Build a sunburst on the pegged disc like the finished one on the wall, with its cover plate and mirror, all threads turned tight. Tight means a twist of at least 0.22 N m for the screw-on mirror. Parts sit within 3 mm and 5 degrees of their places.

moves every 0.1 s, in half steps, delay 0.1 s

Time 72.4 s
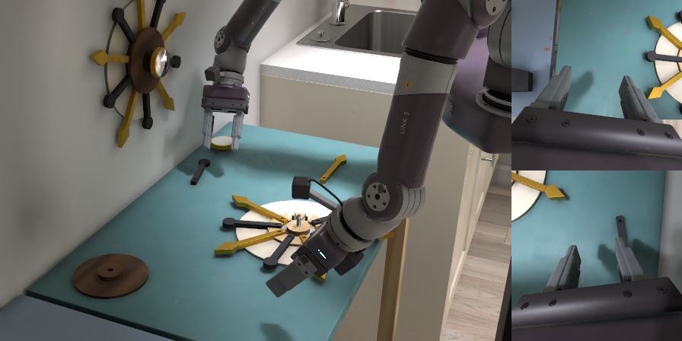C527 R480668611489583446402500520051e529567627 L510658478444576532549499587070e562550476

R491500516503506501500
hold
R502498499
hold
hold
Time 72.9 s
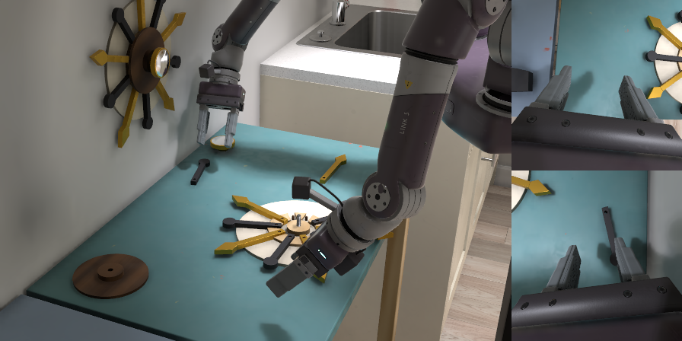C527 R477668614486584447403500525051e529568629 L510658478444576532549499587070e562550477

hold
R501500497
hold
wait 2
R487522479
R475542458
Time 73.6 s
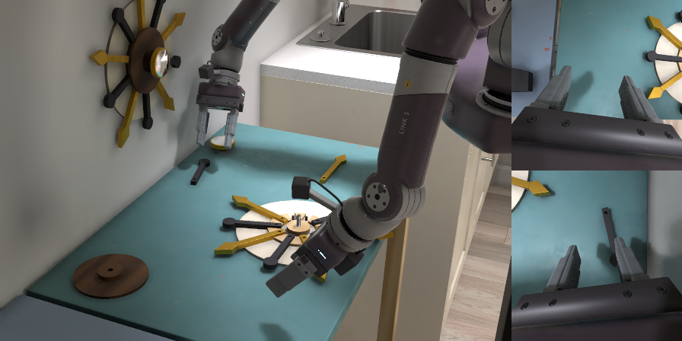C527 R477668614486584447403500524051e529569629 L510658478444576532549499587070e562550477

R477546458
R483534472500502500500
R493526488
R500522496
R502514499
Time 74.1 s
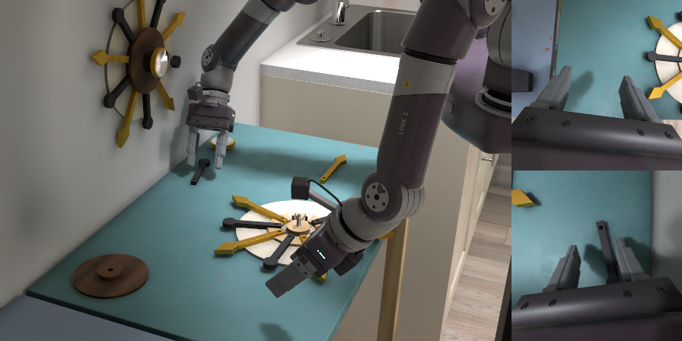C527 R472678606487584447403501525051e526579624 L509658478444576532549499587070e562550477

R503508501
R501502502
hold
R502498499
R502498499500500500460
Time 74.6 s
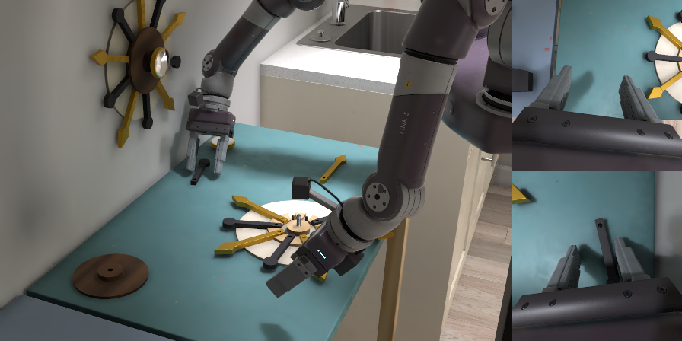C527 R472680606486584447403500525051e526582624 L510658478444576532549499587070e562550477

R502498499500500500460
R502498499500500500460
R503498501500500500487
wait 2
R502498499
hold
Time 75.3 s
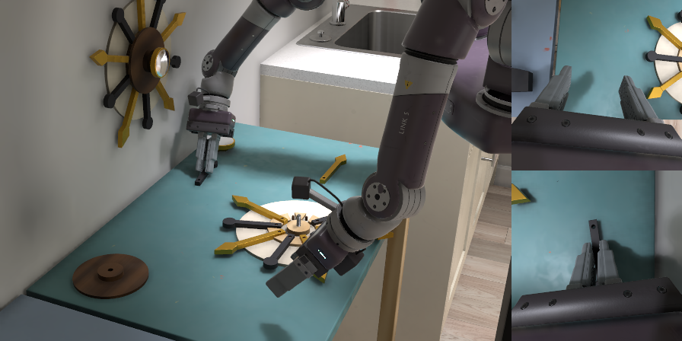C527 R472680606487584447403500525011e526582624 L510658478444576532549499587070e562550477

hold
R504480500
R511460496500498500500
R530440484500492500500
R551434467500484500500
R569450447500478500500
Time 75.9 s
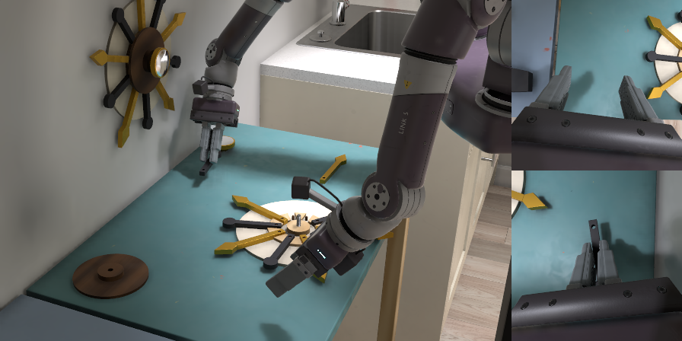C527 R476672604488584447402500522011e527573623 L510658478444576532549499587070e562550477

R582476431499476498500
R587494422497474499500
R587498422497474499500
R587500422499474498500
R587500422499474498500
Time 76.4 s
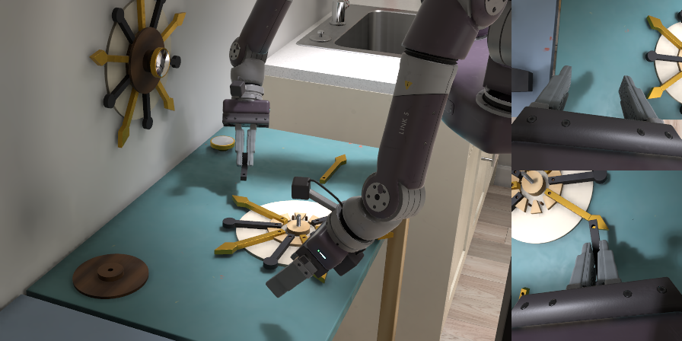C527 R497667586499584446400499501011e531559614 L510658478444576532549499587070e562550476

R589502421497474499500
R584508425497476499500
R563528447498482501500
R538546470500488500500
R517536489
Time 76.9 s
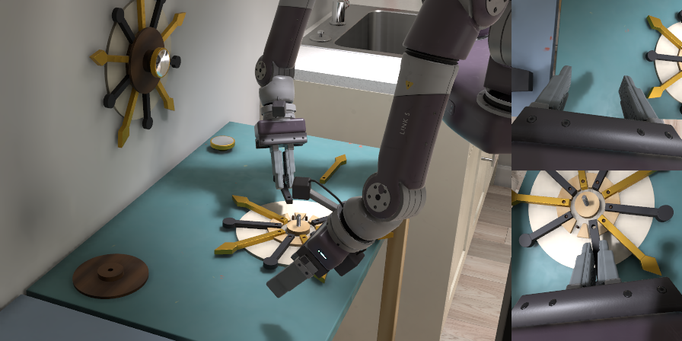C527 R516671569510584447402500481011e535557602 L510658477444576532549499587070e562550477

R506514498
hold
hold
hold
hold
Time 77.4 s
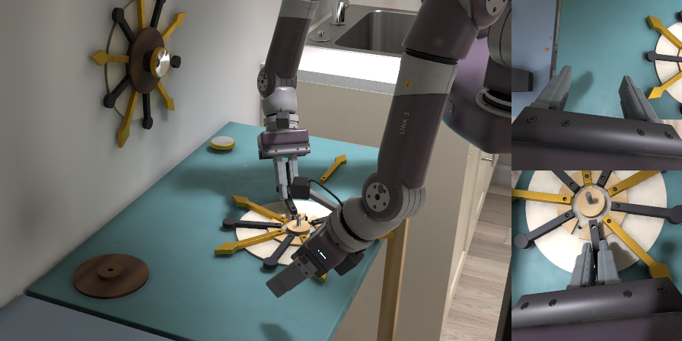C527 R517675568511584447402500480011e535561600 L510658478444576532549499587070e562550477

R501502502
R503506501
R503510501
R503510501
R503512501498502501500e505518502 Le499500498
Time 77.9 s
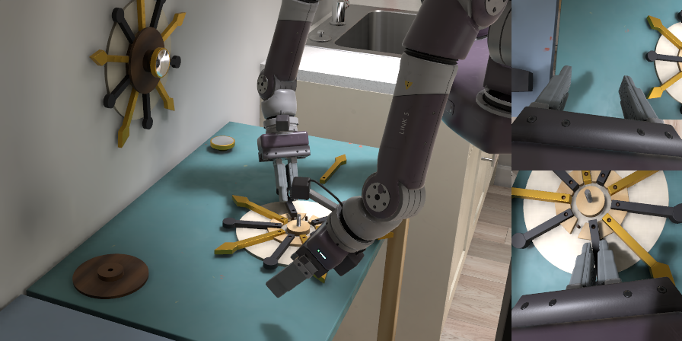C527 R517676568511584447402500480011e534563600 L510658478444576532549499587070e562550476

R503514501
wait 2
R501500502
hold
R501500502500500500515
hold
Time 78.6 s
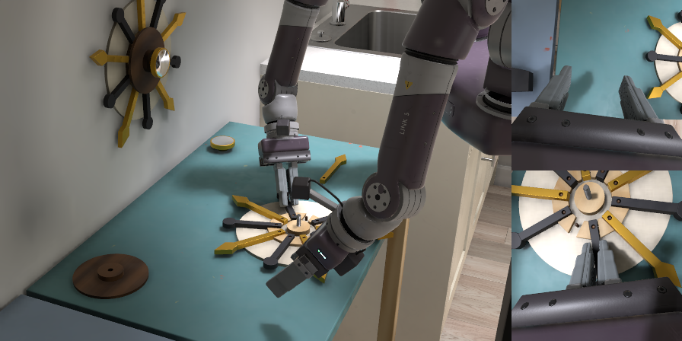C527 R517679568510584446402500481011e535565600 L510658478444576532549499587070e562550476

hold
hold
R503496501 L497498503
R503480501 L472500516
R504460505500502500507 L440504528
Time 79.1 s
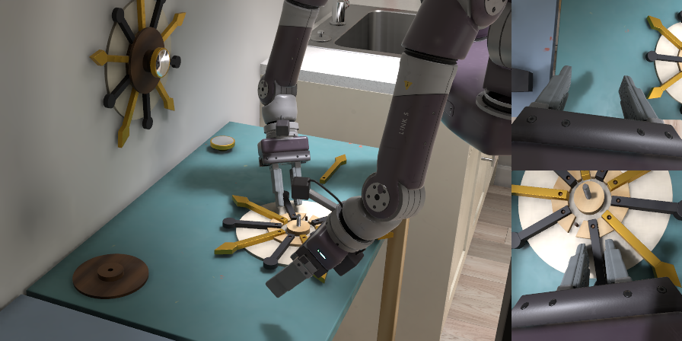C527 R517679568511584446402500481026e535565600 L509658478444576532549499587070e562550477

R514446525498514501500 L419506539501500502500
R529442551496524500506 L407506543
R547460576493530499500 L405506547
R558484591493530499507 L403504547500498504500
R560500597493532499500 L402504546
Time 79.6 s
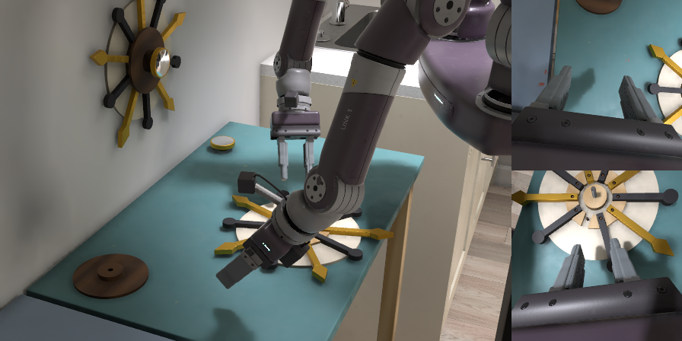C527 R522667577502582443400499495039e542553608 L489660487444576533549499587070e550555483

R560502597494532500504 L402506546501498504500
R561502598496530500500 L402506546
R561502598496530500500 L401506544
R561502598496530500500 L403506543500500504500
R562502596496530500500 L403506543
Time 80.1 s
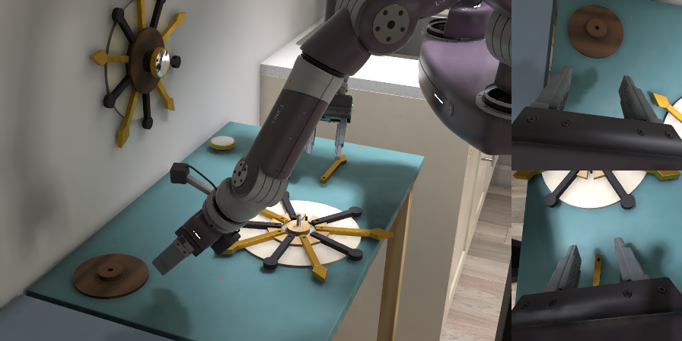C527 R537667601485579440403499523050e555553631 L463663499442575533548499588070e537564491

R556502585496528500500 L414504539501498504500
R547502570498522501500 L431502532501498504500
R529500540500512500500 L462500517
R512500514 L486498503
hold
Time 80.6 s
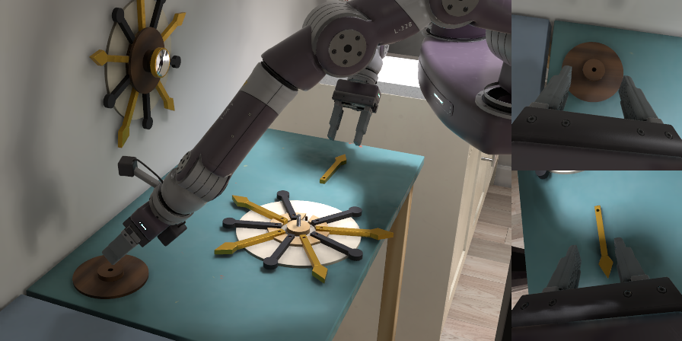C527 R549667620471576442410499544050e570554648 L444664508441573533548499588070e527573497

L501498497
R498502494500500500488
R480518471
R463538444500500500489
R460552436
